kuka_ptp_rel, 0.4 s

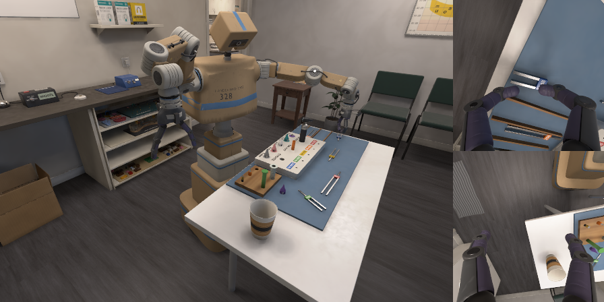R joints 138 14 124 68 65 56 99, 417 -526 252, 0 0 -100, 0 100 0, 126, tips 0 -74 146, 0 74 147. L joints 96 37 -140 23 -65 50 -138, 467 556 36, 4 -10 -99, 71 -70 9, 29, tips 0 24 130, 0 -22 131. Torso joints 385. Base. Camera 1064 -828 634, -68 55 -49, 62 78 2

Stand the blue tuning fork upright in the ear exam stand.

R: PTP_REL {A1 0.27, A2 0.08, A3 0.08, A4 -0.14, A5 0.07, A6 0.32, A7 0.13}
L: PTP_REL {A1 -1.48, A2 2.24, A3 1.21, A4 -3.47, A5 3.10, A6 9.80, A7 30.37}
L: GRIP(30.0)
SET_torso({t1 -1.6})
